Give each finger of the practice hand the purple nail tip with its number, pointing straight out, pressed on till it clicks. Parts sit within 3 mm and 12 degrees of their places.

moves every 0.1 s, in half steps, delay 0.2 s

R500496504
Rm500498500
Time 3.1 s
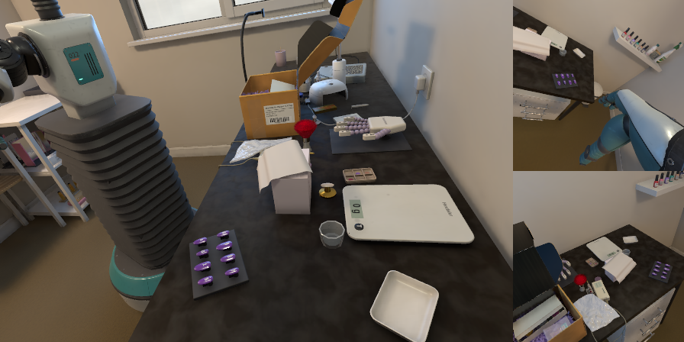C533 R385531353500600500582500443096t515488623i521606624m504606625r487607622l472604602e320548375

Ri498500500m500481499r500489501l500498501
Ri496500500m500456485r500458494l502476507
Ri495500500m502444462r502436467l506446496
Rm502458456r503448447l507438468
Ri498500500m502481468r502475456l504462454
Rl502488462
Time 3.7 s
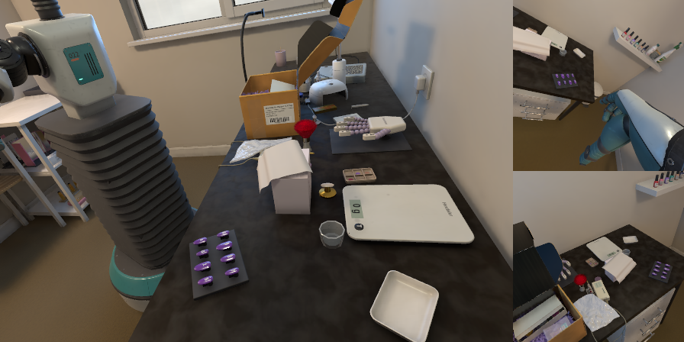C533 R385531353500600500582500443073t515488623i516605624m505548592r489543592l477551598e319548375

Rm500499494l500500483
Rt500501500i499499500m500500495r500501495l501500494
R509500505498496496500t500511501i499489501
R521508508495492492500t500514501
R535516510493486487500t500514499i500485496
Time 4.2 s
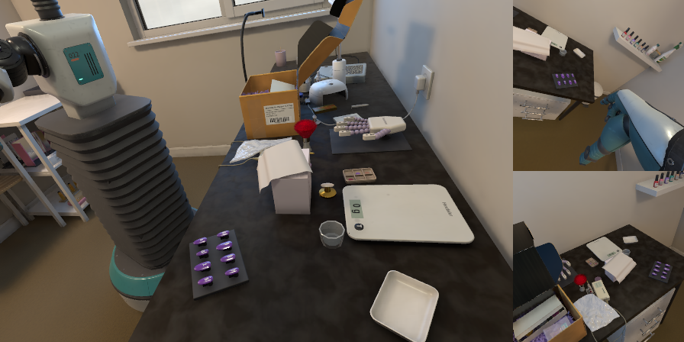C533 R385532353501600500582499443067t515491624i515602625m506543575r490540567l479539560e319548376

R546524515490482481500t500511493i500487489
R548524517489480477500t500513485i501486483
R547524521489480475500t500511485i501489487
R545524523489480475500t501511489i502490493
R543524525489480477500t502513495i502490499
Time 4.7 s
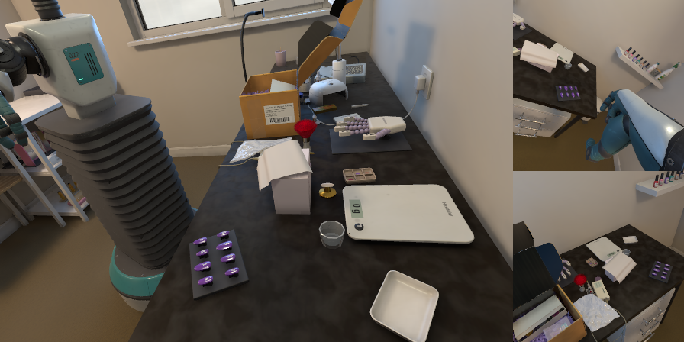C533 R395537356515599494588484455035t515512614i515579611m506543574r490540567l479539559e315553378

R541522526491482477500t501513498i501490500
R537520528491482475500t501508498i501495498m500500499r500501498l500500499
R531518529491482475500t500499500i500495500m501500500r500500499l500500501
R527518529491484475500t500503500m500500501l500500501
R525518529491484475500t500500499i501493498m500501500l500501500
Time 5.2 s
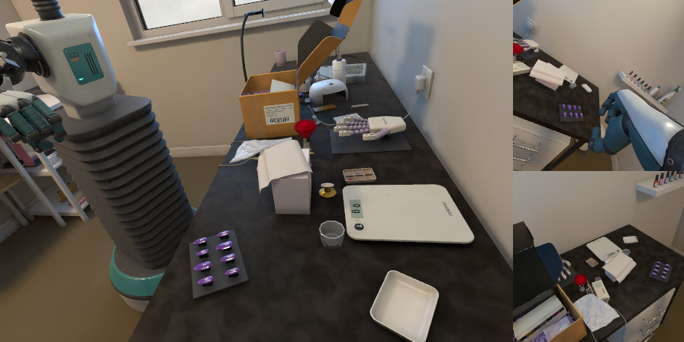C533 R406544362538592490588460474013t517527606i518566607m506543574r490540565l479539559e305560384

R522516532493484473500t501513494i503484492m500500497r500500497l500500498
R518516532493486473500t500501499i500497499m500501500r500500501l501500500
R512514533493488473500t501508498i501495499m500500499r500501499l500500499
R508514533493488475500t500497503i498509505m500500502r500500502l500500501
R504512534493488475500
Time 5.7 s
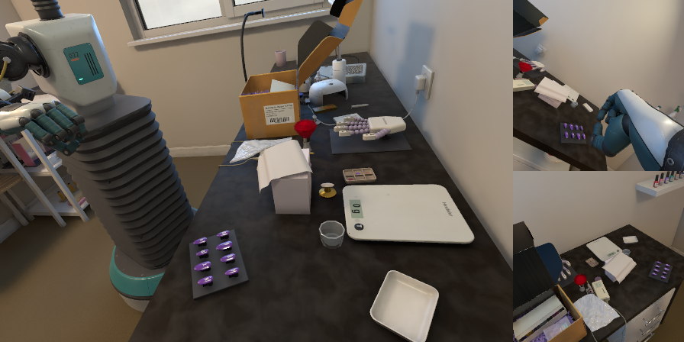C533 R412548369559580490579440488002t517533604i519557605m506544573r490540565l479539559e296563391

R500512532493490475500t500496502
R497510530495492474500
R495508527496492480500
R494504519496494486500
R497502512497496490500
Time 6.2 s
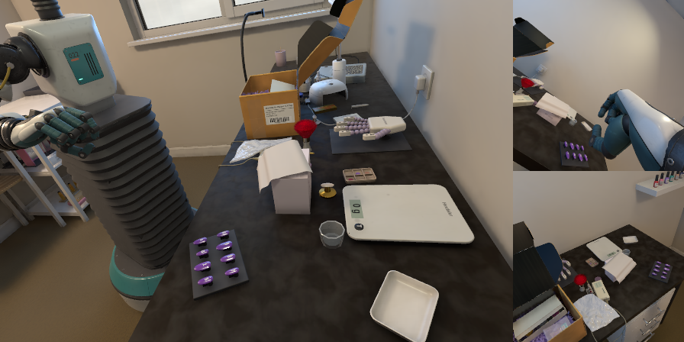C533 R412551377575566492566425497007t518531606i518563608m506544574r490540566l478539559e287565397

hold
hold
hold
hold
hold
R502496504
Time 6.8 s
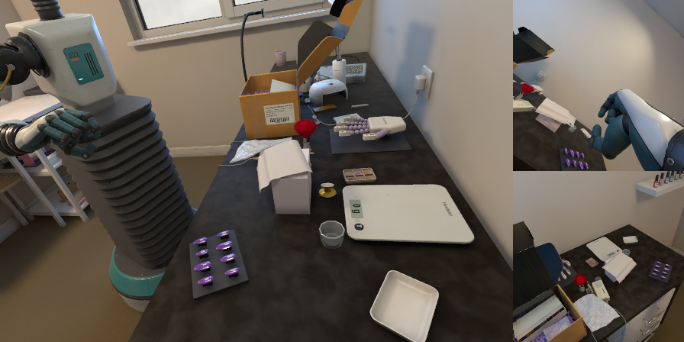C533 R411552378578562493562422499007t518531606i518563608m506544574r490540566l478539559e285565398

hold
hold
R502496504
B503498504
B510492514
B520483529
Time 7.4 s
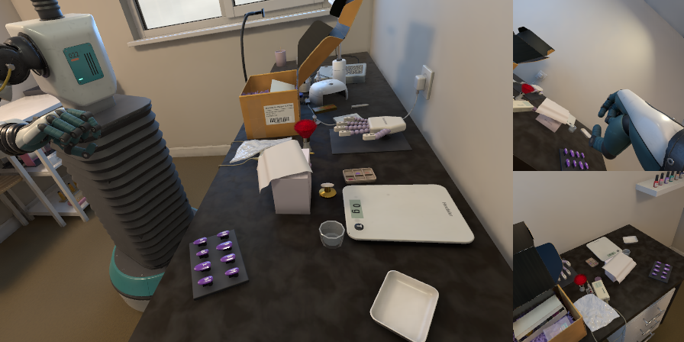C533 R412551378578562493562422499007t518531606i518563608m506544574r490540566l478539559e286566398

B531475543
B540469554
R506500497 B547464564
B551462571
B552461573
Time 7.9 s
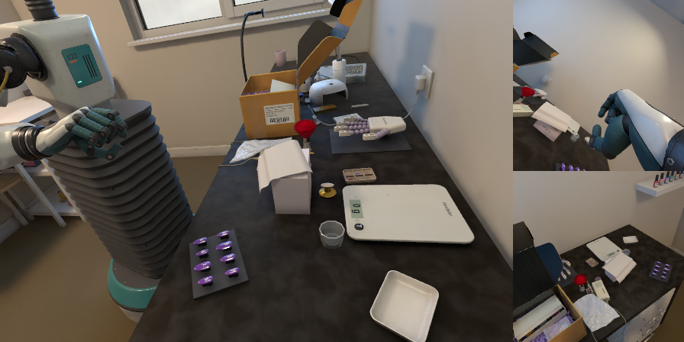C533 R436551371578562506562422509007t518531606i518563608m506544574r490540566l478539559e308565371

B552461572
B549463568
B544467561
B537472552
B528479539
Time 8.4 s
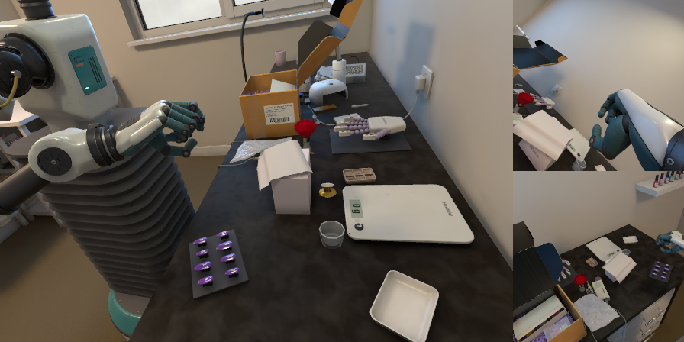C533 R471551368575562523558422523007t518531606i518563608m506544574r490540566l478539559e343566342

B517486524
hold
hold
hold
hold
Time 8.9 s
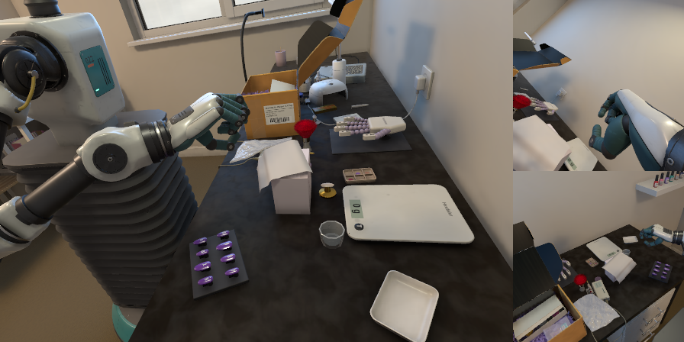C533 R488551369572562530556422528007t518531606i518563608m506544574r490540566l478539559e366566328

hold
hold
hold
hold
R498496502
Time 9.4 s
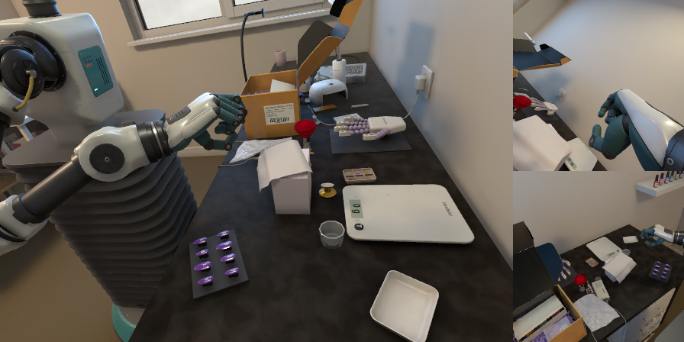C533 R487551369572562530556422528007t518531606i518563608m506544574r490540566l478539559e366565328

R494500497496496498500
R487502493492492497500
R483502494489486495500
R479500496487482493500
R480500502485476494500
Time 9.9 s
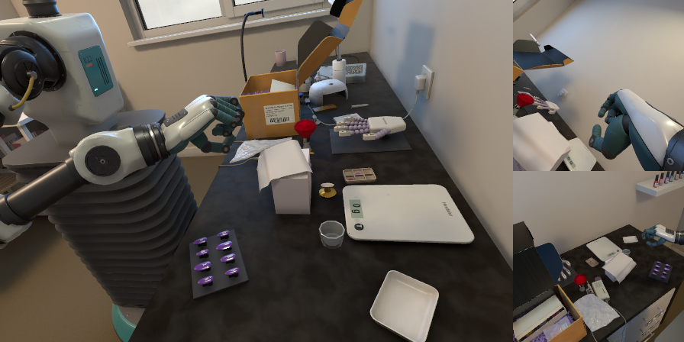C533 R485552368572562531552422535007t518531606i518563608m506544574r490540566l478539559e363554321

R481498510485472494500
R483496514485468496500
R482498518486466498500
R480498520484464498500
R480500520484462498500
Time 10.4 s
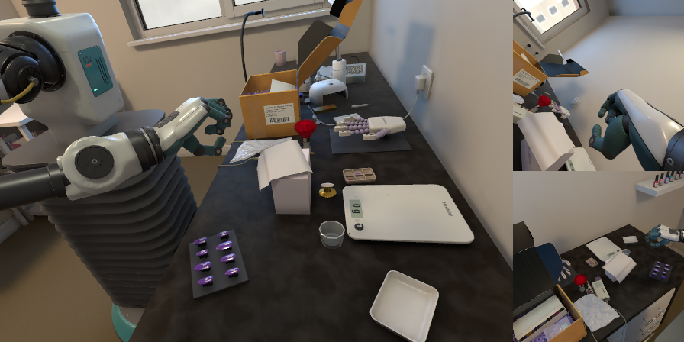C533 R480552369566563540537426556007t518531606i518563608m506544574r490540566l478539559e367525310

R478500517484462500500
R477502515482460502500
R475504509480460504500
R474504503479460506500
R473506495477462507500
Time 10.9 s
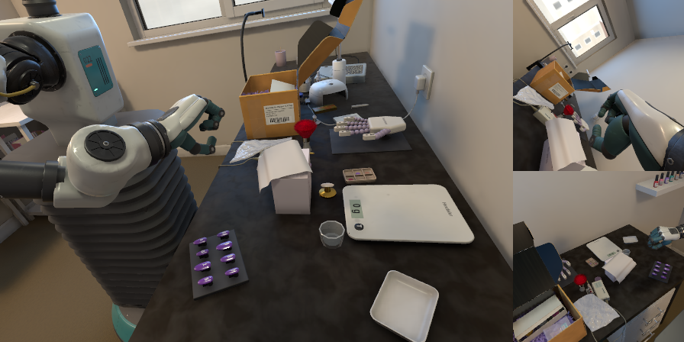C533 R473553373551570550515436575007t518531606i518563608m506544574r490540566l478539559e378504309

R472504487475462507500
R473506477471464509500
R474506467469466511500
R477504456467468512500
R478500446463472512500
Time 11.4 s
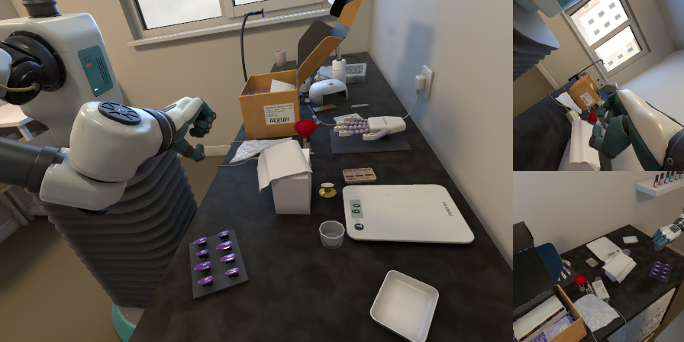C533 R466556368529585545493455589007t518531606i518563608m506544574r490540566l478539559e388491312

R483496435461476512500
R484492429459480513500
R488488425461484512500
R490484427463488510500
R493484438469492507500
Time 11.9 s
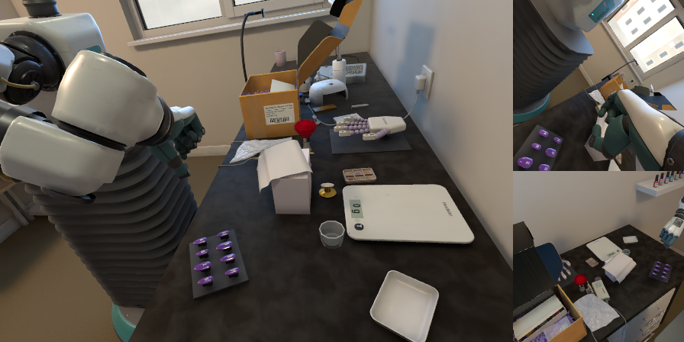C533 R462557352514597522478482596007t518531606i518563608m506544574r490540566l478539559e393483316

R493486456477496507500
R496490478
hold
hold
hold
